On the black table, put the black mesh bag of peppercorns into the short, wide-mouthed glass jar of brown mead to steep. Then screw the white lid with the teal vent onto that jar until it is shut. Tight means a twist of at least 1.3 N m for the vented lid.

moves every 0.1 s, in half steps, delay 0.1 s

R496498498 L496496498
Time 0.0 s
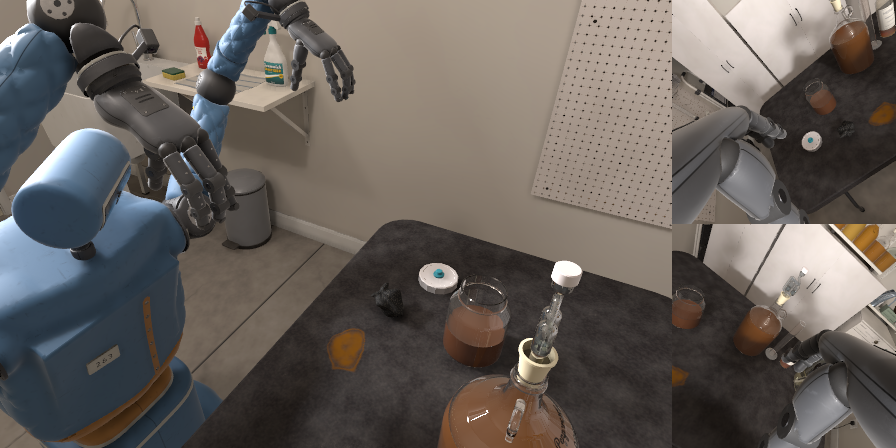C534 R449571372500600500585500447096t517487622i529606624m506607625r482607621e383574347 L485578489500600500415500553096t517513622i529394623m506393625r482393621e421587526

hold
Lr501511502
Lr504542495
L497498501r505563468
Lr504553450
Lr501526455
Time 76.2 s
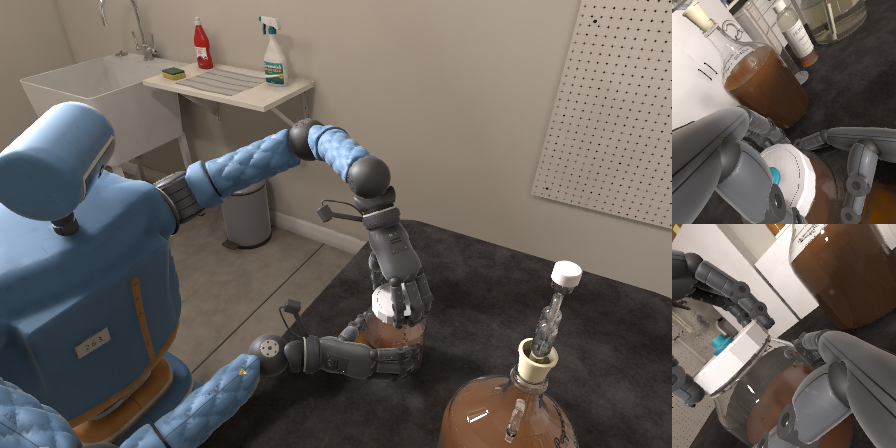C534 R517662396571518569570499428096t518492623i530612618m506611622r482609620e405664334 L516642396500600500454500589078t510500623i528410626m506402625r483405621e478606489

Ri509493503m498486503r492490503 L500500500503508499500t505465499i500512500
Ri509493503m498486502r492490503 L499506502503518499500t505465499i500512500r501508501
Ri509493503m498486502r492490503 L499510502500526500500i500512501
Rt498531502i509492502m498485502r492490502 L497514501502530501500i500513501
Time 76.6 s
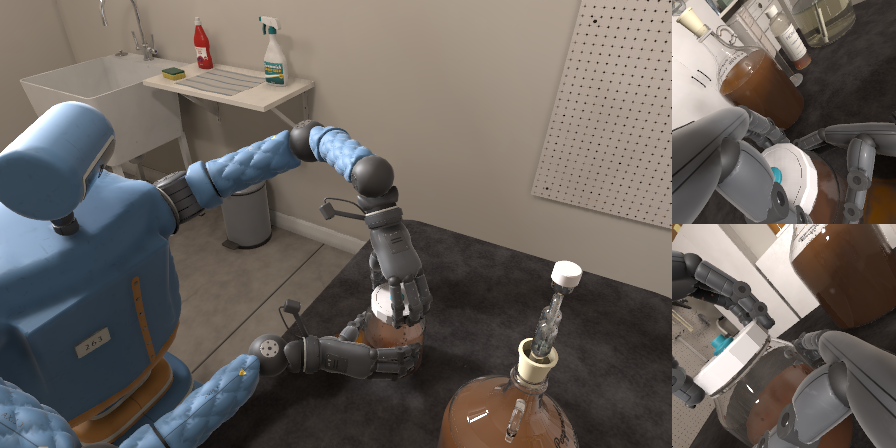C534 R516662396570518569570499429096t518492623i530612618m506611622r482609620e405664334 L517642396500600500461500592078t516501624i528409626m506403625r483407621e478607489

Ri509492502m498485502r491490502 L496514500502532501500i500513500r500506500
Rt499535503i508488505m498481504r492489503 L494514499502532501500t495465498i500515500
Ri508488505m498481504r491491502 L494514499502530501500i500515500
Ri508489505m498482504r491492502 L493514501502524501500t494465498i500514501r500506500
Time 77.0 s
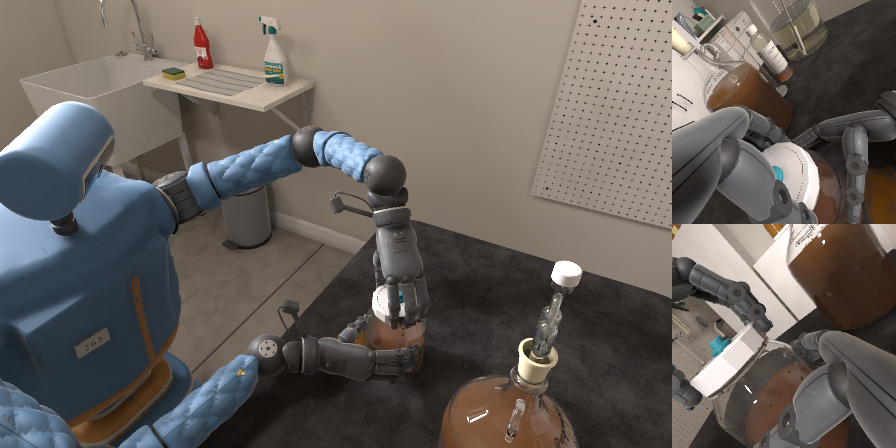C534 R516662395572518567569499427096t516495624i530611619m506610623r482608620e405664334 L517642397501600499479501598078t520500624i528408626m506403625r483408621e480610488

Ri508488504m498481503r492487503 L491514500502520501500i500514501
Ri508488504m498481503r492487503 L489512499504518502500t493465498i500514501
Ri508488504m498481503r493487503 L487512498504520502500t492465498i500515501r500507500
Ri508488504m498481503r492488503 L486512497502520501500i500515501
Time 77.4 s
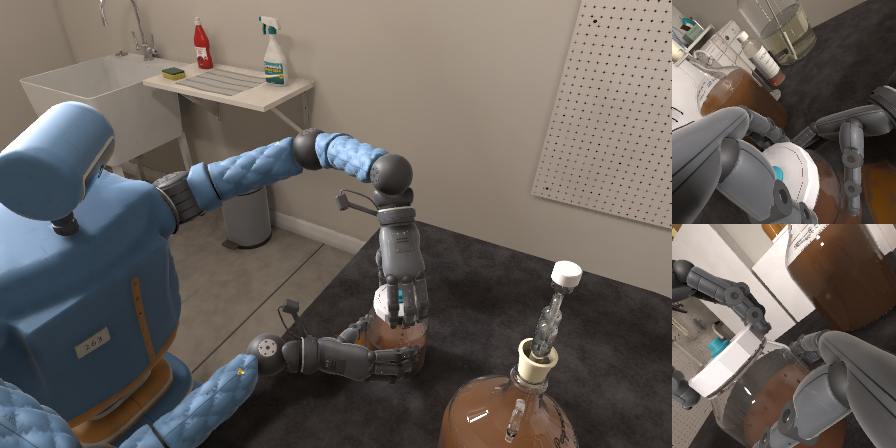C534 R516662395573518566568498426096t517496624i530610620m506609624r482606620e405664334 L518642397500600500486500599078t520500624i528408626m506403625r483407621e480611487

Ri507489504m498482503r492489503 L486512497502518501500i500514501
Ri507489504m498482503r492489502 L487512496501516503500t491465497i501514500
Rt501532502i507488504m498481503r492490502 Li501514500
Ri507488504m498481503r492490502 Li501513500
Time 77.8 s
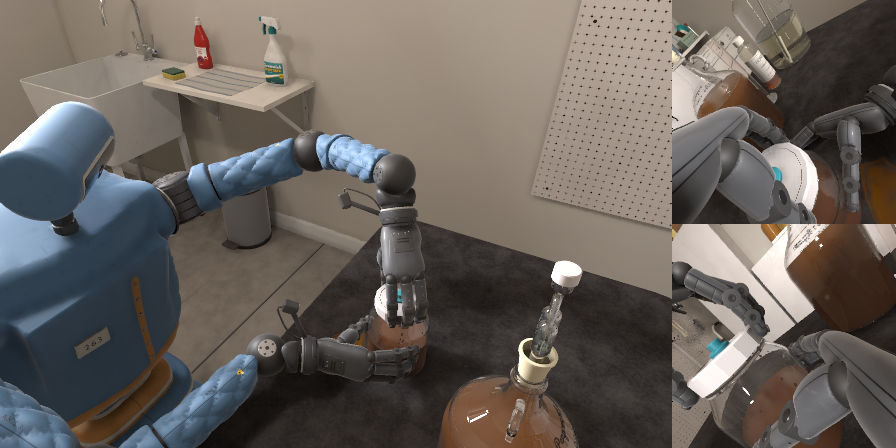C534 R516662395573518566567498426095t516497625i529610621m506608624r482605621e405665334 L518642397500600499490501599078t518500624i528409626m506403625r483407621e480611487

Ri507488504m498481503r492490502 Lt493465498i501513501
Ri507488504m498481503r492490502 Li501512501
Ri507488503m498481502r492490502 Li501512501
Ri507488503m498481502r492490502 L487514496i501512500
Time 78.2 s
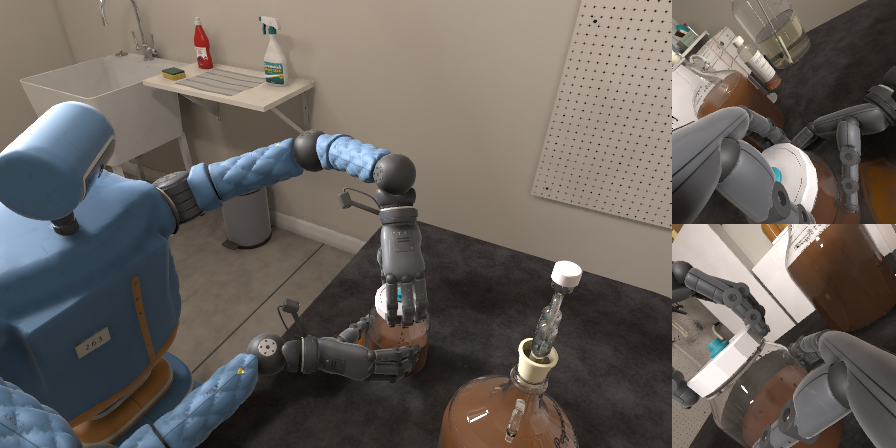C534 R516662395573518566567498426095t517497625i529610621m506608624r482605621e405665334 L518642397500600499490501599078t517501624i528410626m506403625r483407621e480611487

Ri507488503m498481502r492490502 L487514496502516501500i501512500m500512499
Ri507488504m498481503r492490502 L487514496502522501500t501463498i499514500m500511499r500506500
R499498506t502531502i507488504m498481503r492490502 L487512494501524503500
Ri507488504m497481503r492490502
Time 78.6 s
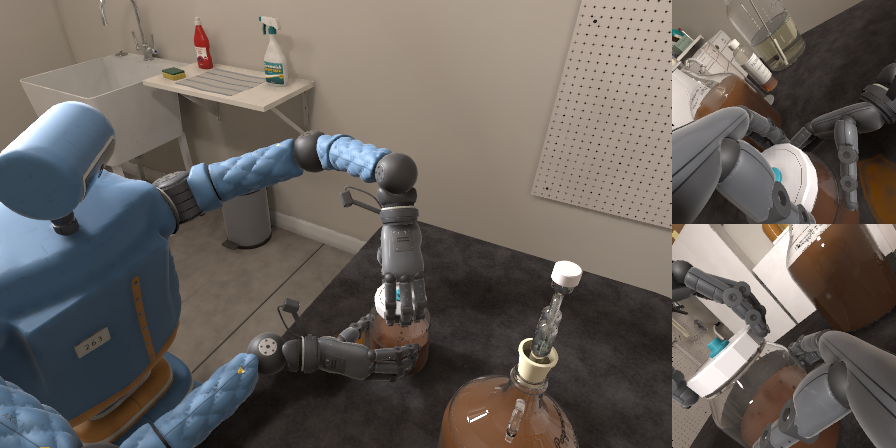C534 R516662395573518566567498426094t516498625i529610621m506608624r482605621e405665334 L518642398501600500495500600078t519501624i527410626m506404624r483408621e481611486

Rt502530501i507488503m497481502r492491502 Lt499463498m500510500r500503501
Ri507488503m497481502r492491502 Lr500501501
Ri507488503m497481502r492491502
Ri507488504m497481502r492491502 Lr500505500
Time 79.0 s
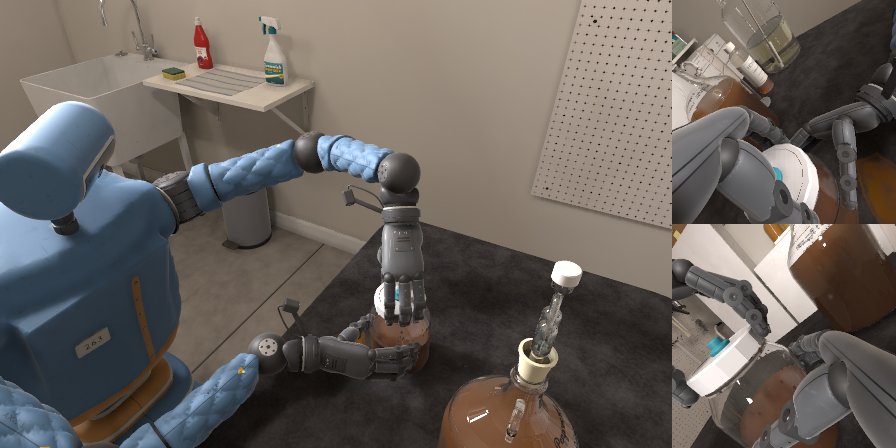C534 R516662396573517566568497427094t517498625i529609620m506608625r482604621e405665334 L518642398501600501497499600077t521501624i527410626m506404624r483407621e481612485

Ri507488504m497481502r492491502 L487514494499510502500
Rt503530501i507488504m497481502r492491502
Ri507488503m497481502r492491502
Ri507488503m497481502r492492502
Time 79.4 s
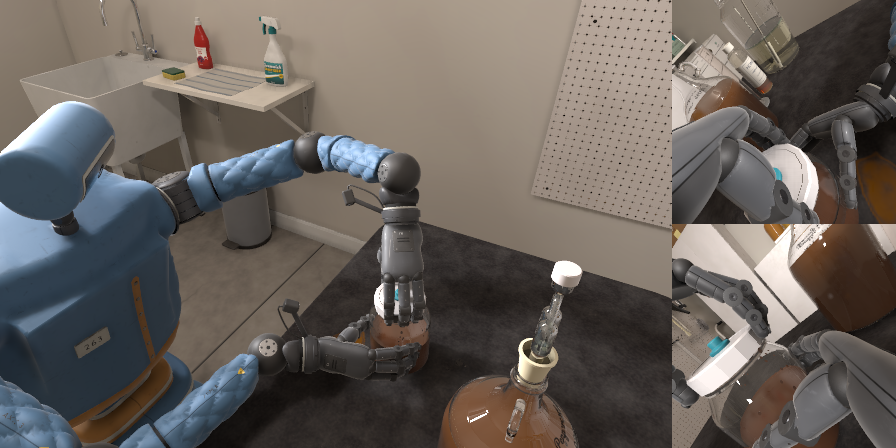C534 R516662395572517567568497427094t517498625i529609621m506608625r482604621e405665334 L518642398501600501498499600077t521501624i527410626m506404624r483408621e481612485

Ri507488503m497481502r492492502
Ri507488504m497481502r492492502
Ri507488504m497481502r492492501
Ri507488504m497481502r492492501
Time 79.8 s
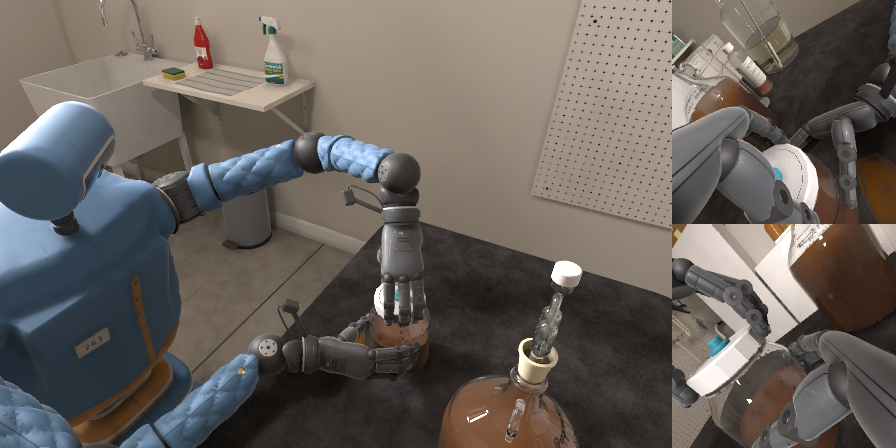C534 R516662396572518567568497427094t517498625i529609621m506608625r482604622e405665334 L518642398500600501498499600077t521501624i527411626m506404624r483408621e481612485

Ri507488503m497481502r492492501
Ri507488503m497481502r492492502
Ri507488503m497481502r492491502
Ri507488504m497481502r492491502
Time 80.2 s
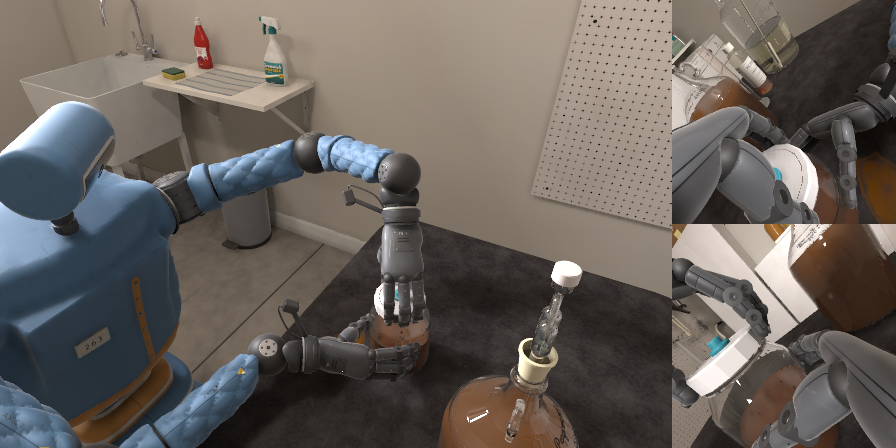C534 R516662395572518567568497427094t517498625i529609620m506608625r482604621e405665334 L518642398500600501498499600077t521501624i527411626m506404624r483408621e481612485

Ri507488504m497481502r492492502
Ri507488504m497481502r492492501 L489514495
Ri507488503m497481502r492492501
Ri507488503m497481502r492492501
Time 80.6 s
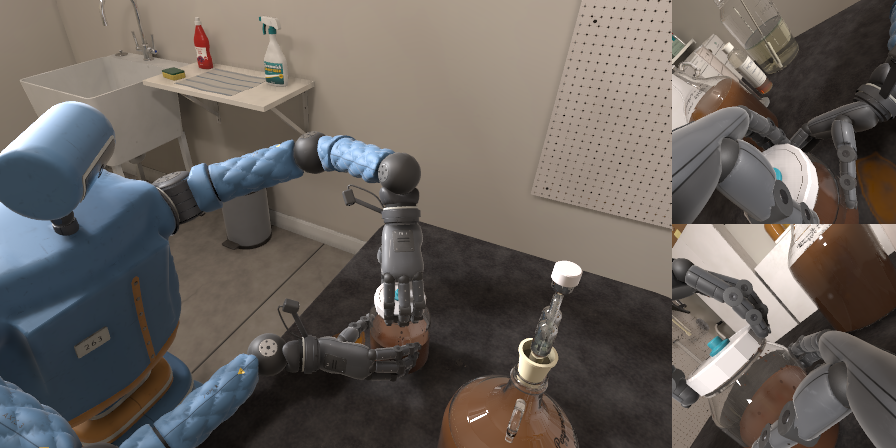C534 R516662396572518567568497427094t517498625i529609621m506608625r482604621e405665334 L518642398500600501498499600077t521501624i527411626m506404624r483408621e481612485

Ri507488503m497481502r492491502
Ri507488504m497481502r492491502
Ri507488504m497481502r492491502
Ri507488504m497481502r492492502
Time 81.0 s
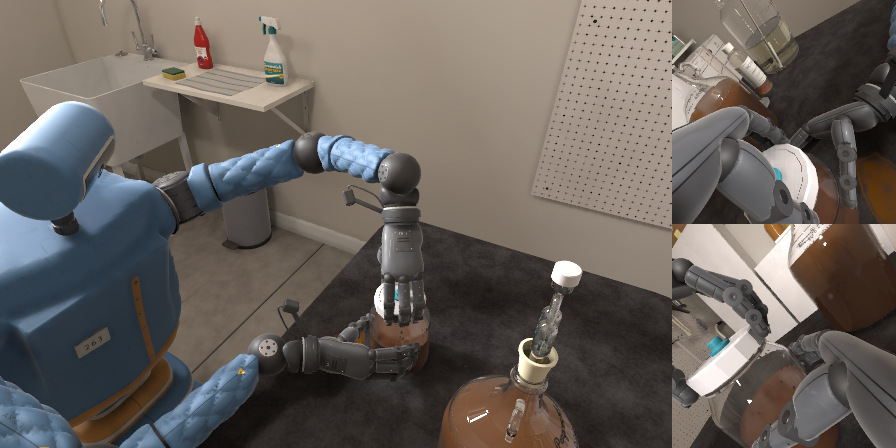C534 R516662396572518567568497427094t517498625i529609621m506608625r482604621e405665334 L518642398500600501498499600077t521501624i527411626m506404624r483408621e481612485

Ri507488503m497481502r492492502
Ri507488503m497481502r492492502
Ri507488503m497481502r492492501
Ri507488504m497481502r492492501
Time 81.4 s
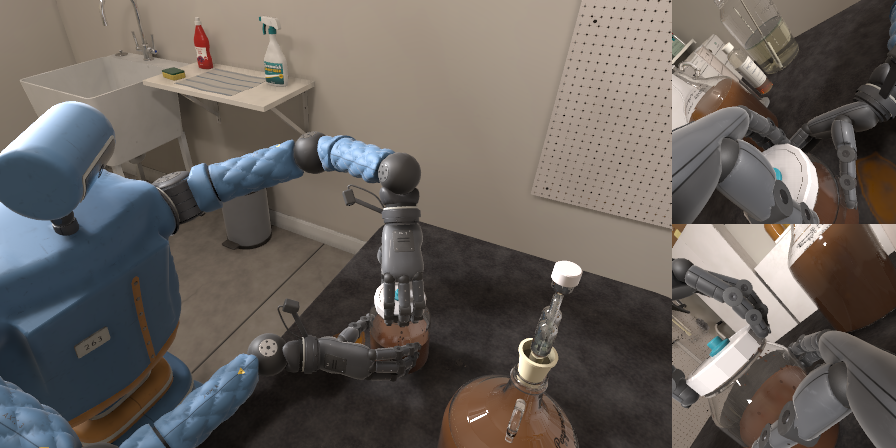C534 R516662396572518567568497427094t517498625i529609620m506608625r482604621e405665334 L518642398500600501498499600077t521501624i527411626m506404624r483408621e481612485

Ri507488504m497481502r492492501
Ri507488504m497481502r492492502
Ri507488503m497481502r492491502
Ri507488503m497481502r492491502
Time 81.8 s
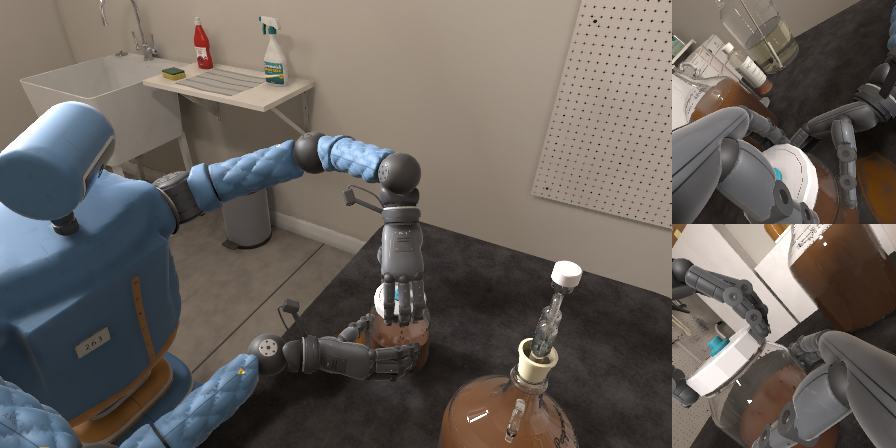C534 R516662396572518567568497427094t517498625i529609621m506608625r482604621e405665334 L518642398500600501498499600077t521501624i527411626m506404624r483408621e481612485

Ri507488503m497481502r492492502
Ri507488504m497481502r492492502
Ri507488504m497481502r492492502
Ri507488504m497481502r492492501
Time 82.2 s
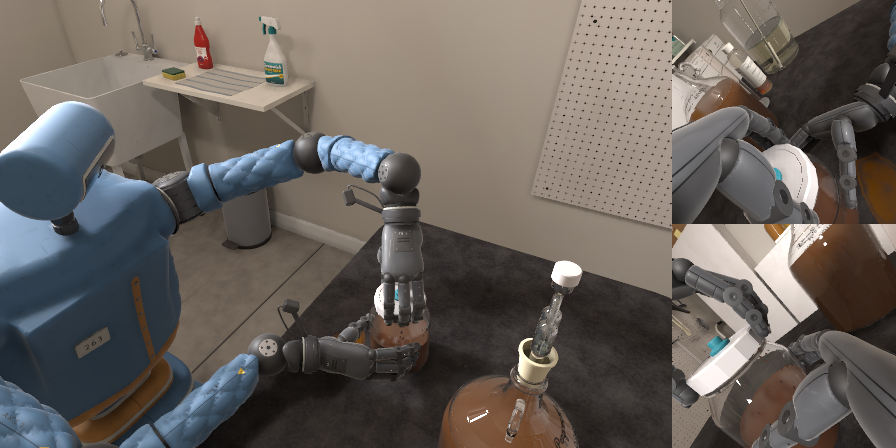C534 R516662396572518567568497427094t517498625i529609620m506608625r482604621e405665334 L518642398500600501498499600077t521501624i527411626m506404624r483408621e481612485

Ri507488503m497481502r492492501
Ri507488503m497481502r492492501
Rt503531501i507488503m497481502r492492502
Ri507488504m497481502r492492502
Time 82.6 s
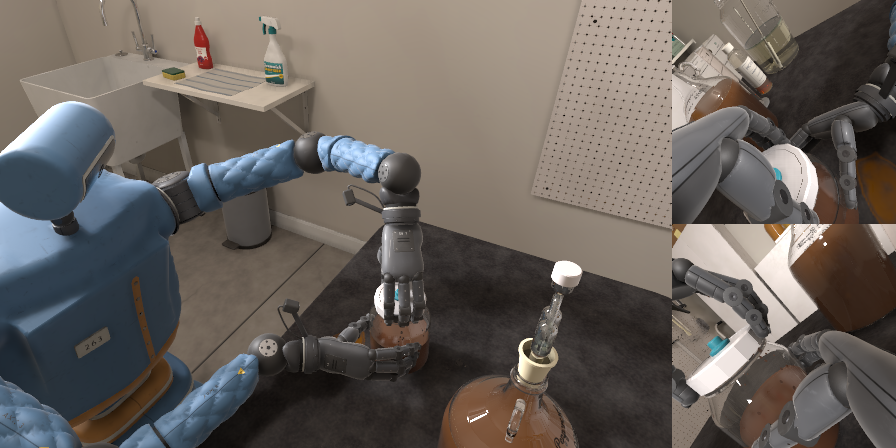C534 R516662396572518567568497427094t517498625i529609620m506608625r482604621e405665334 L518642398500600501498499600077t521501624i527411626m506404624r483408621e481612485

Ri507488504m497481502r492492502
Ri507488504m497481502r492492502
Rt502531501i507488503m497481502r492492501
Ri507488503m497481502r492492501
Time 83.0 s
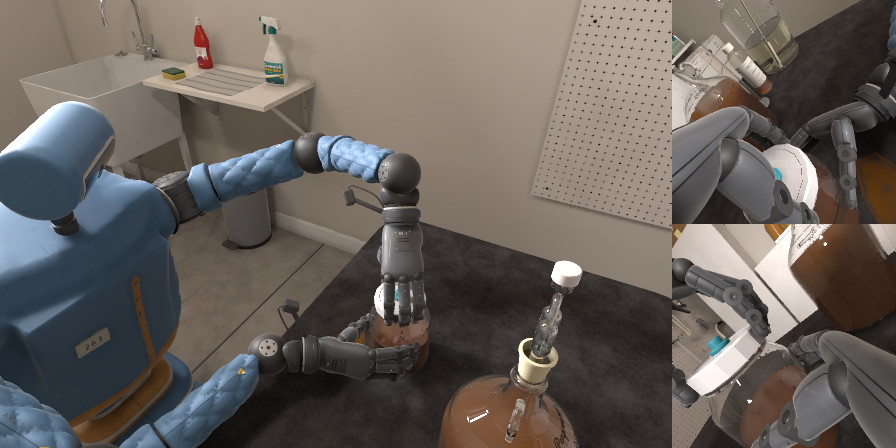C534 R516662396572518567568497427094t518498625i529609621m506608625r482604621e405665334 L518642398500600501498499600077t521501624i527411626m506404624r483408621e481612485

Ri507488503m497481502r492492501
Ri507488504m497481502r492492502
Ri507488504m497481502r492491502
Ri507488504m497481502r492492502
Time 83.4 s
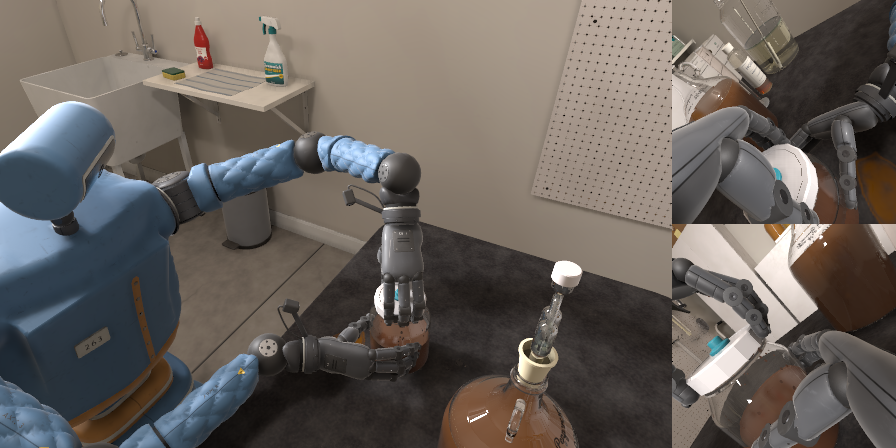C534 R516662396572518567568497427094t518498625i529609621m506608625r482604621e405665334 L518642398500600501498499600077t521501624i527411626m506404624r483408621e481612485

Ri507488503m497481502r492492502
Ri507488503m497481502r492492502
Ri507488503m497481502r492492501
Ri507488504m497481502r492493501
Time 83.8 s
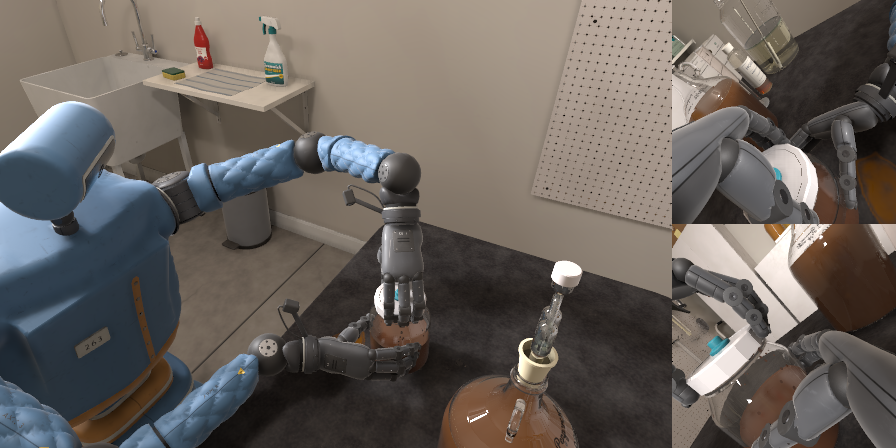C534 R516662396572518567568497427094t518498625i529609620m506608625r482604621e405665334 L518642398500600501498499600077t521501624i527411626m506404624r483408621e481612485

Ri507488504m497481502r492492501
Ri507488504m497481502r492492502
Ri507488503m497481502r492492502
Ri507488503m497481502r492492502
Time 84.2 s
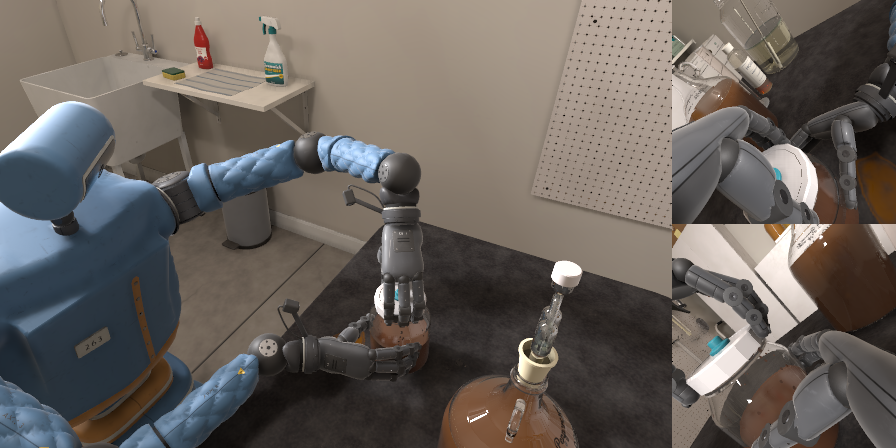C534 R516662396572518567568497427094t518498625i529609621m506608625r482604621e405665334 L518642398500600501498499600077t521501624i527411626m506404624r483408621e481612485

Ri507488503m497481502r492492501
Ri507488504m497481502r492492501
Ri507488504m497481502r492492501
Ri507488504m497481502r492492502
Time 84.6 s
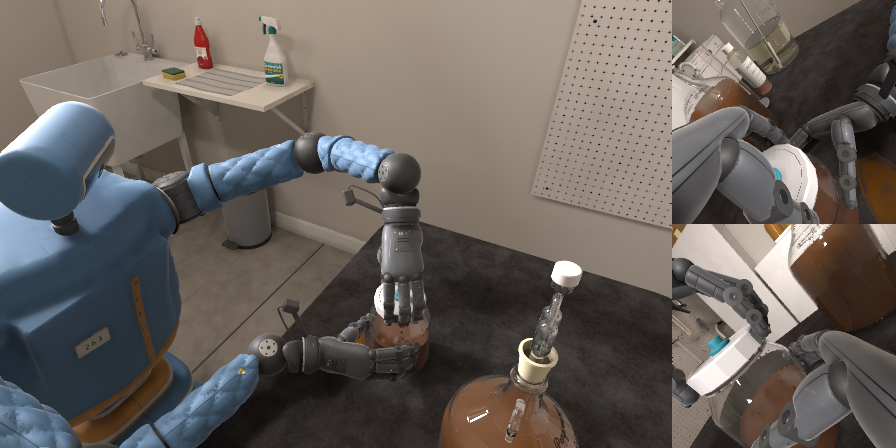C534 R516662396572518567568497427094t518498625i529609620m506608625r482604621e405664334 L518642398500600501498499600077t521501624i527411626m506404624r483408621e481612485

Ri507488503m497481502r492492502
Ri507488503m497481502r492492502
Ri507488503m497481502r492492502
Ri507488504m497481502r492492501
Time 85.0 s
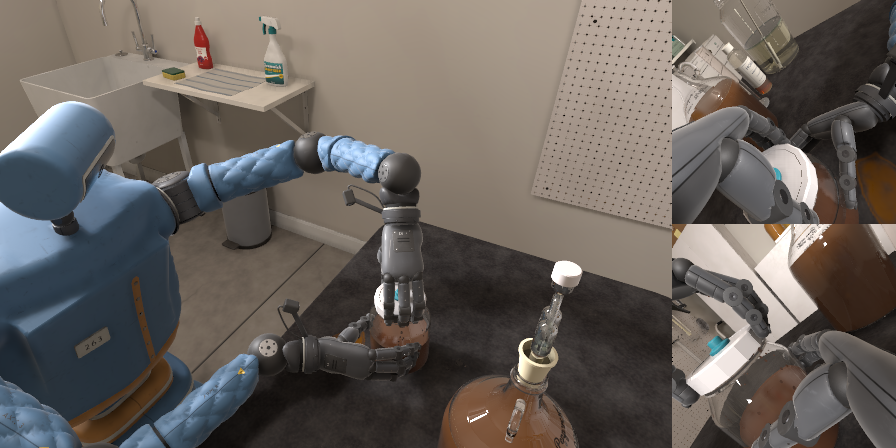C534 R516662396572518567568497427094t518498625i529609620m506608625r482604621e405665334 L518642398500600501498499600077t521501624i527411626m506404624r483408621e481612485

Ri507488504m497481502r492492501
Ri507488504m497481502r492492501
Ri507488503m497481502r492492502
Ri507488503m497481502r492492502
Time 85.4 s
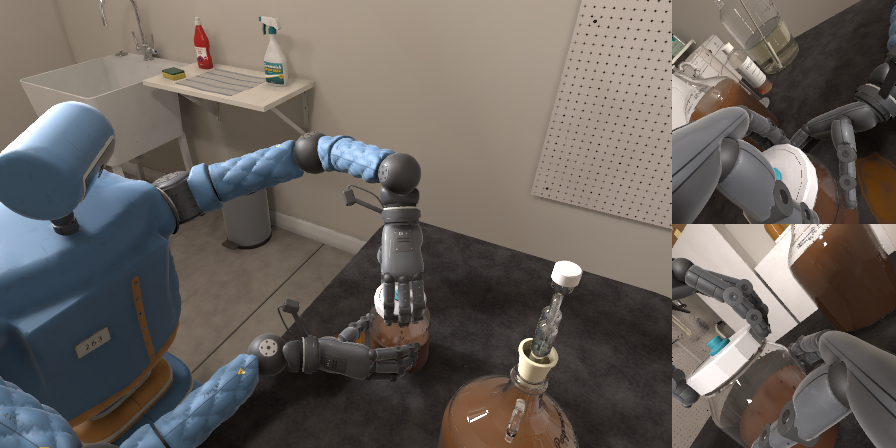C534 R516662396572518567568497427094t518498625i529609621m506608625r482604621e405664334 L518642398500600501498499600077t521501624i527411626m506404624r483408621e481612485

Ri507488503m497481502r492492502
Ri507488504m497481502r492492502
Ri507488504m497481502r492492501
Ri507488504m497481502r492492501
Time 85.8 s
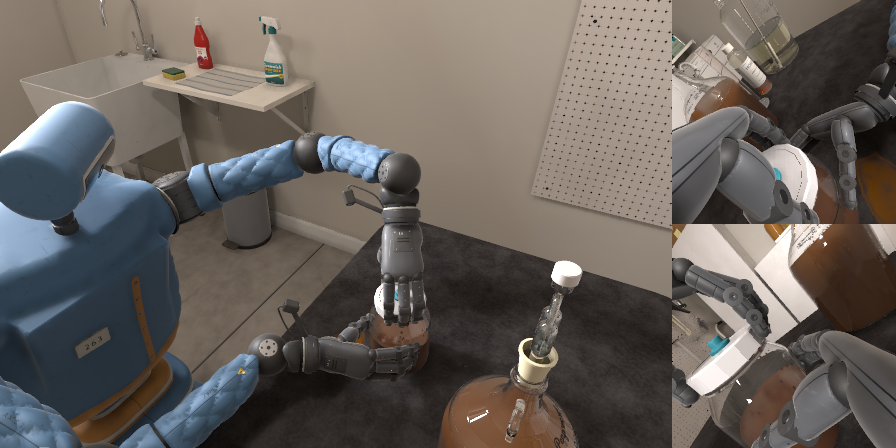C534 R516662396572518567568497427094t518498625i529609620m506608625r482604621e405664334 L518642398500600501498499600077t521501624i527411626m506404624r483407621e481612485

Ri507488503m497481502r492492501
Ri507488503m497481502r492492502
Ri507488503m497481502r492492502
Rt501531501i507488504m497481502r492492502
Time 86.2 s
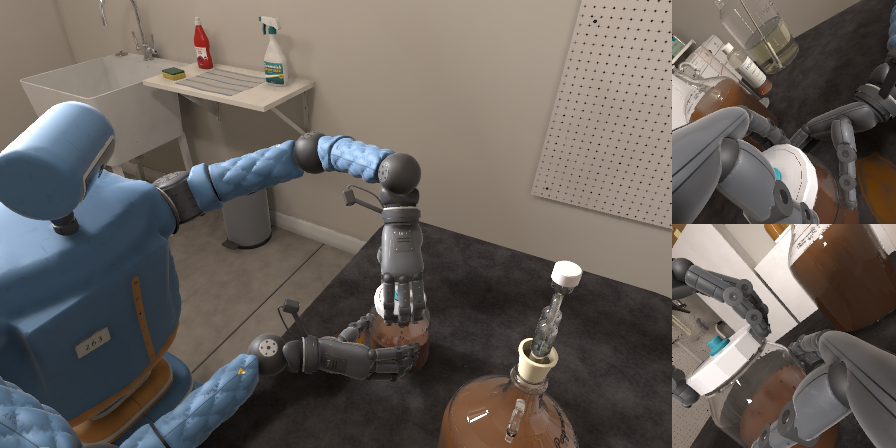C534 R516662396572518567568497427094t518498625i529609620m506608625r482604621e405664334 L518642398500600501498499600077t521501624i527411626m506404624r483407621e481612485

Ri507488504m497481502r492492502
Ri507488504m497481502r492492501
Ri507488503m497481502r492492501
Ri507488503m497481502r492492501
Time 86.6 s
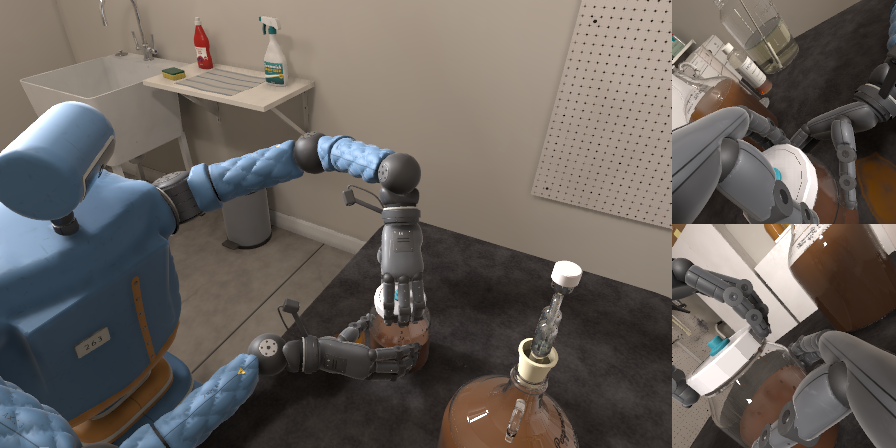C534 R516662396572518567568497427094t517498625i529609621m506608625r482604621e405664334 L518642398500600501498499600077t521501624i527411626m506404624r483407621e481612485

Ri507488503m497481502r492492502
Ri507488504m497481502r492492502
Ri507488504m497481502r492492502
Ri507488504m497481502r492492502
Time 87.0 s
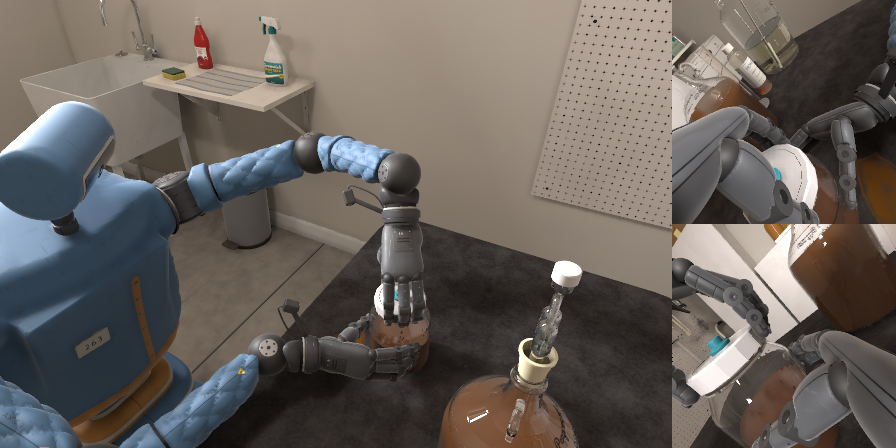C534 R516662396572518567568498427094t517498625i529609620m506608625r482604621e405664334 L518642398500600501498499600077t521501624i527411626m506404624r483407621e481612485

Ri507488503m497481502r492492502
Ri507488503m497481502r492492501
Ri507488503m497481502r492492501
Rt502531501i507488504m497481502r492492501
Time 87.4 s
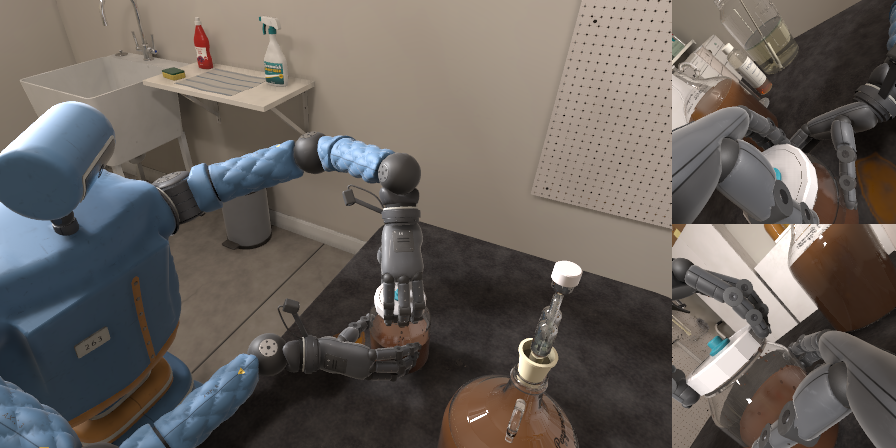C534 R516662396572518567568498427094t517498625i529609620m506608625r482604621e405664334 L518642398500600501498499600077t521501624i527411626m506404624r483407621e481612485

Ri507488504m497481502r492492502
Ri507488504m497481502r492492502
Ri507488503m497481502r492492502
Ri507488503m497481502r492492502
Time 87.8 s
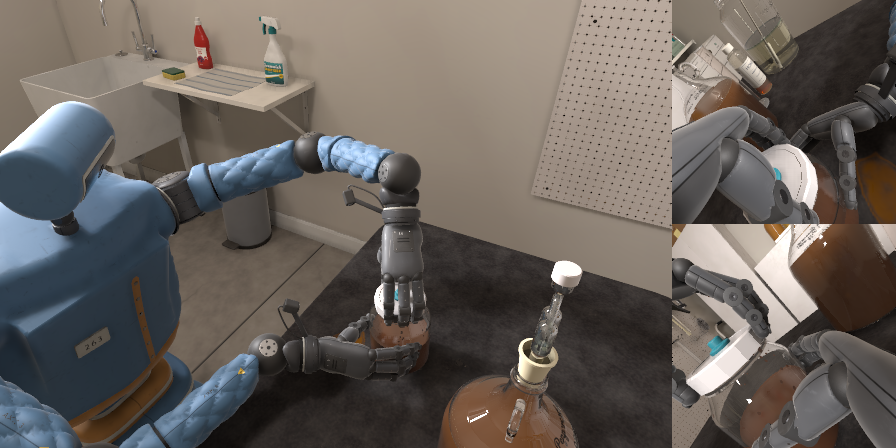C534 R516662396572518567568497427094t517498625i529610621m506608625r482604621e405664334 L518642398500600501498499600077t521501624i527411626m506404624r483407621e481612485

Ri507488503m497481502r492492501
Ri507488504m497481502r492492501
Ri507488504m497481502r492492501
Ri507488504m497481502r492492502
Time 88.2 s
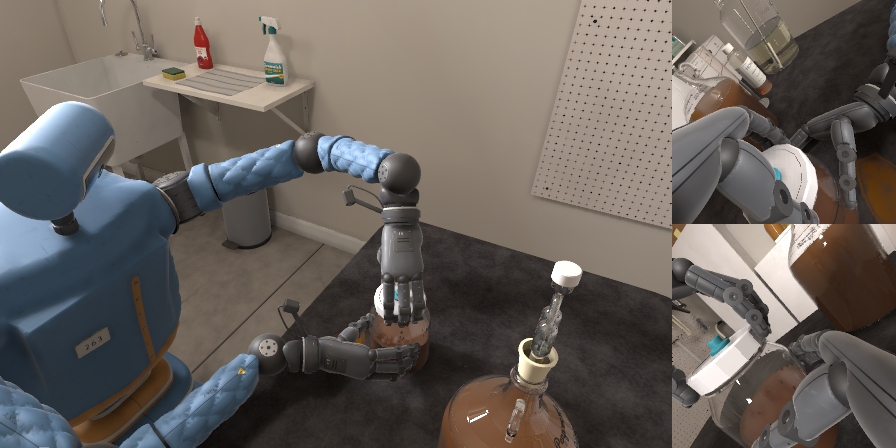C534 R516662396572518567568498427094t517498625i529609620m506608625r482604621e405664334 L518642398500600501498499600077t521501624i527411626m506404624r483407621e481612485

Ri507488503m497481502r492492502
Ri507488503m497481502r492492502
Ri507488503m497481502r492492502
Ri507488504m497481502r492492502
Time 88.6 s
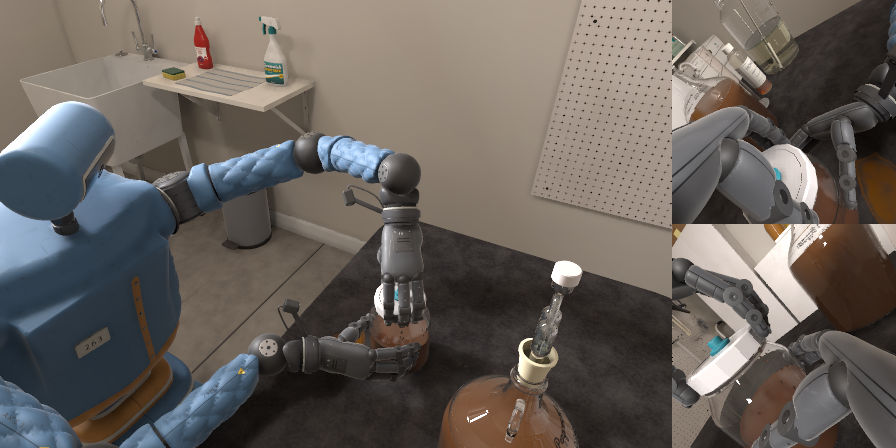C534 R516662396572518567568498427094t517498625i529609620m506608625r482604621e405664334 L518642398500600501498499600077t521501624i527411626m506404624r483407621e481612485

Ri507488504m497481502r492492501
Ri507488504m497481502r492493501
Ri507488503m497481502r492493501
Ri507488503m497481502r492492502
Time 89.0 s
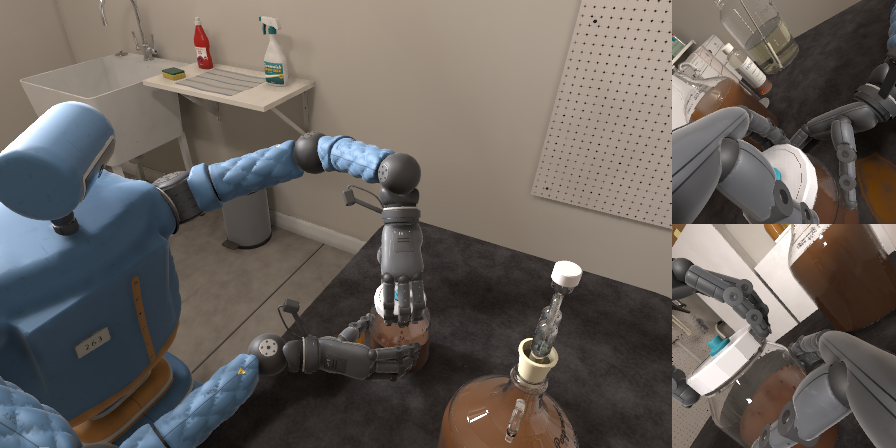C534 R516662396572518567568497427094t517498625i529610621m506608625r482604621e405664334 L518642398500600501498499600077t521501624i527411626m506404624r483407621e481612485

Ri507488503m497481502r492492502
Ri507488504m497481502r492492502
Ri507488504m497481502r492492501
Ri507488504m497481502r492492501
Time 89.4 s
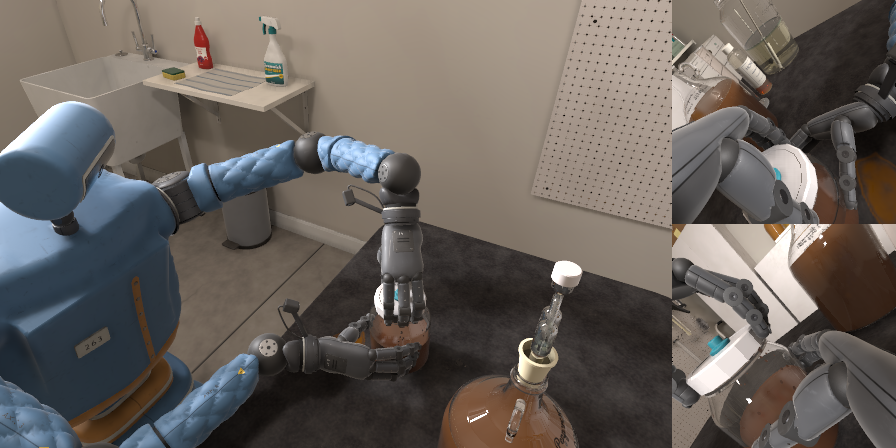C534 R516662396572518567568498427094t517498625i529609620m506608625r482604621e405664334 L518642398500600501498499600077t521501624i527411626m506404624r483407621e481612485

Ri507488503m497481502r492492501
Ri507488503m497481502r492492502
Ri507488503m497481502r492492502
Ri507488504m497481502r492492502
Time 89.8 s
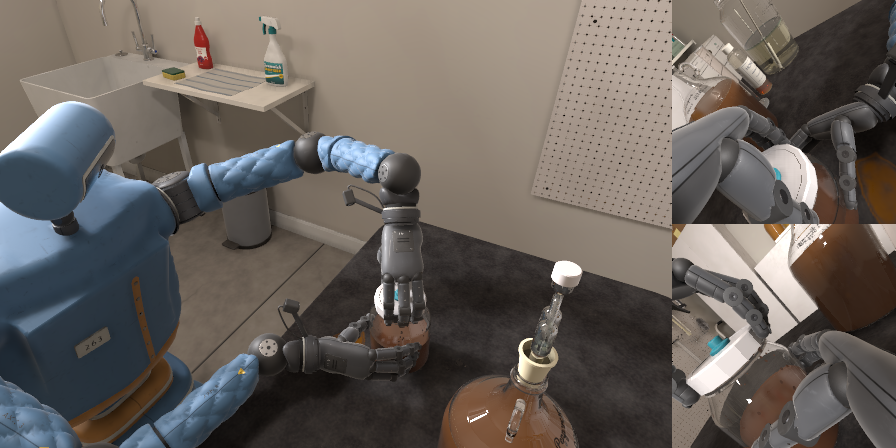C534 R516662396572518567568498427094t517498625i529609620m506608625r482604621e405664334 L518642398500600501498499600077t521501624i527411626m506404624r483407621e481612485

Ri507488504m497481502r492492502
Ri507488504m497481502r492492501
Ri507488503m497481502r492492501
Ri507488503m497481502r492492501
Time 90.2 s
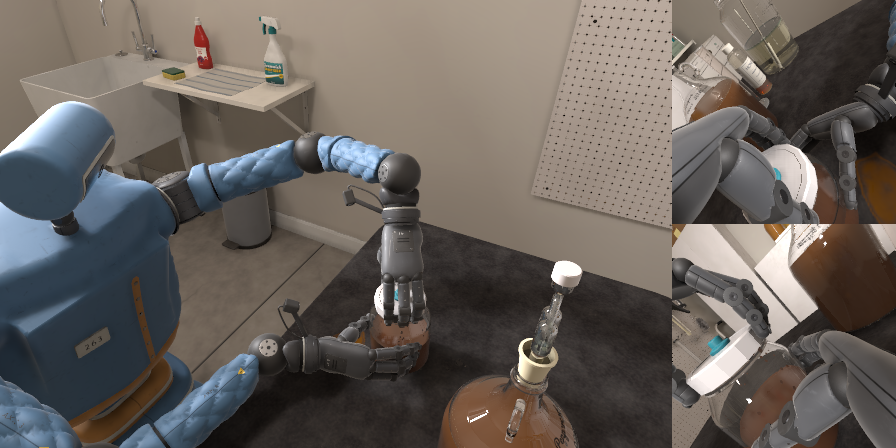C534 R516662396572518567568498427094t517498625i529610621m506608625r482604621e405664334 L518642398500600501498499600077t521500624i527411626m506404624r483407621e481612485

Ri507488503m497481502r492492502
Ri507488504m497481502r492493502
Ri507488504m497481502r492492502
Ri507488504m497481502r492492502
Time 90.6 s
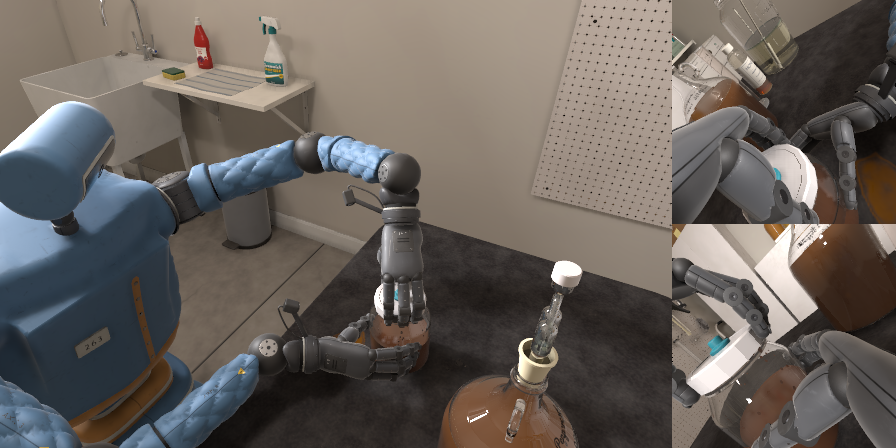C534 R516662396572518567568498427094t517498625i529609620m506608625r482604621e405664334 L518642398500600501498499600077t521500624i527411626m506404624r483407621e481612485

Ri507488503m497481502r492492501
Ri507488503m497481502r492492501
Ri507488503m497481502r492492501
Ri507488504m497481502r492492502
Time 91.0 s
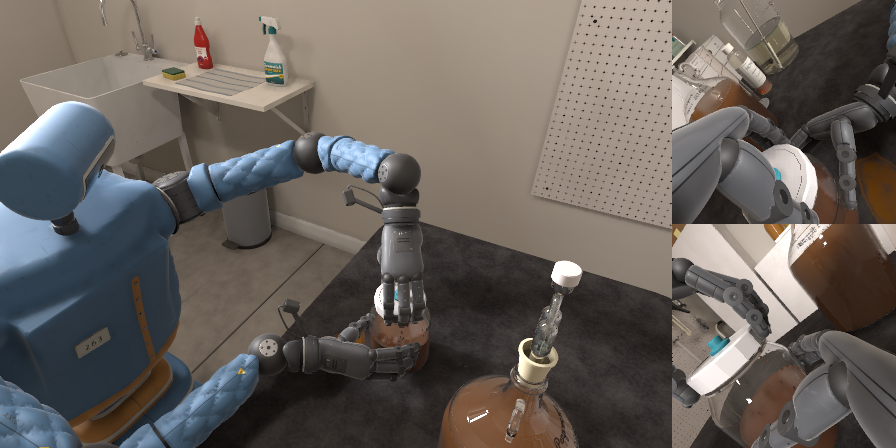C534 R516662396572518567568498427094t518498625i529609620m506608625r482604621e405664334 L518642398500600501498499600077t521500624i527411626m506404624r483407621e481612485

Ri507488504m497481502r492493502
Ri507488504m497481502r492492502
Ri507488503m497481502r492492501
Ri507488503m497481502r492492501
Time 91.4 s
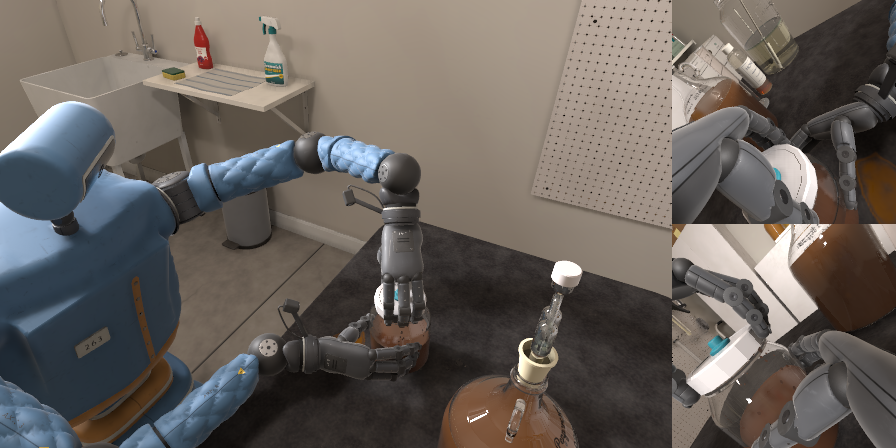C534 R516662396572518567568498427094t518498625i529610621m506608625r482604621e405664334 L518642398500600501498499600077t521500624i527411626m506404624r483407621e481612485

R498498499500500500500i507488503m498481502r492492501
Ri507488504m498481502r492492502
Rt501531501i507488504m498481502r492494501
Ri507488504m498481502r492493501
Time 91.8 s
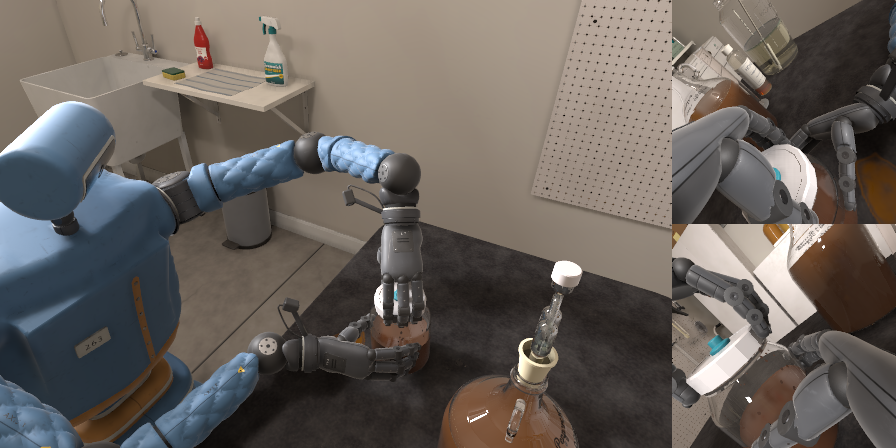C534 R516662395574517565567497426094t518498625i529609621m506608625r482603621e405665335 L517642398500600501499499600076t521500624i527411626m506404624r483407621e481612485

Rt501523502i503491503m498486502r497494501 Lt498473500i499510500m500508500
Rt500508501i502497501m499495501r498498501 L492512498t499491501i500503500m500503500r500502500
Rt500499500i500501500m500501500r500501500 L496512500t500501500i500499500m500499500r500499500
Rt500499500i500502499m500501499r500501500 L498510504t500501500i500499500r500498500
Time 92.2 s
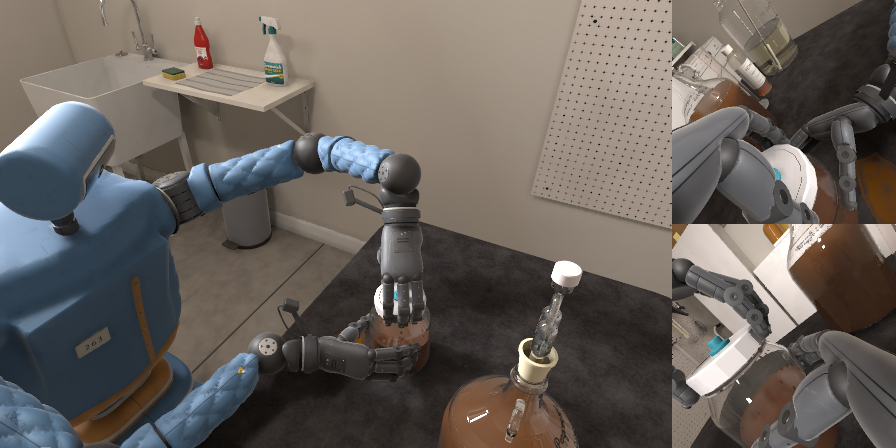C534 R516662395573517566567497426095t517497625i529610621m506608625r482604621e405665335 L517642398500600500499500600078t521502624i527411626m506404624r483407621e481612485

Rt500499500i500502499m500502499r500502500 L502506505t500501500i500498500m500498500r500498500
Rt500498499i500503497m500502498r500502500 L507494508t500501500i500497500m500497500r500497500
Rt500494498i501506495m500505496r499507497 L508492511t498505500i501493500m500494500r499493500
Rt500481493i502513491m500510493r499509495 L508492511t496511497i501486497m500489499r499486499
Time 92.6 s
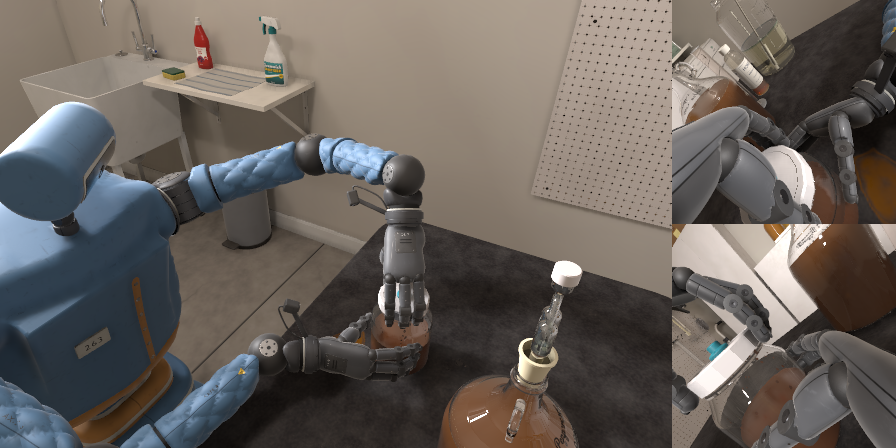C534 R516662396572518567568498427096t517495624i530612619m506610623r482607621e405665334 L519643399500600501502499600083t522504624i528408626m506401624r483404621e481613485

R496496498t500477490i502516489m500511492r499512493 L507494508t496515494i502481494m500485496r498483496
Rt500477486m500513491r499513491 L503494504500492500500t497513493i502484493m500487495r499486495
Rt500485489m500511492 L498496499500482500500i501489495
Ri500502498m500507495r499508494 L496496498500476500500
